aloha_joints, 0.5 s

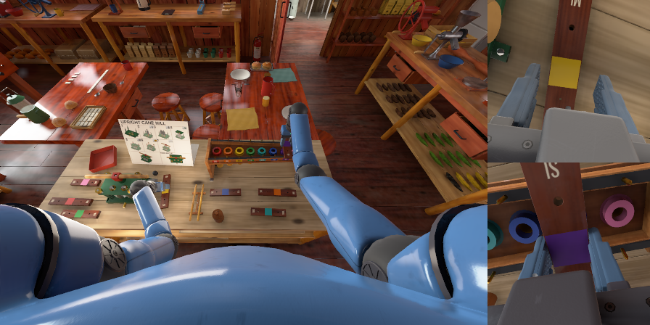R joints 2 42 57 0 -100 -2, 670 -235 1044, 0 0 -100, 0 -100 0, 41. L joints 38 8 77 13 -63 -33, 485 476 872, 42 6 -91, 15 -99 0, 61. Torso joints 832. Base. Head 0 57. Camera 100 1 1744, 54 0 -84, 0 -100 0
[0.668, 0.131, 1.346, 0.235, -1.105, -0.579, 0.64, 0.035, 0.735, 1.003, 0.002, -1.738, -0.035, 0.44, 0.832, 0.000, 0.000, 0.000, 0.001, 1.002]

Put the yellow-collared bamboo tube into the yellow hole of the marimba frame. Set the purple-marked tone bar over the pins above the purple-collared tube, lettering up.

[0.681, 0.133, 1.324, 0.241, -1.081, -0.590, 0.64, 0.035, 0.735, 1.004, 0.002, -1.739, -0.035, 0.34, 0.832, 0.000, 0.000, 0.000, 0.000, 1.001]
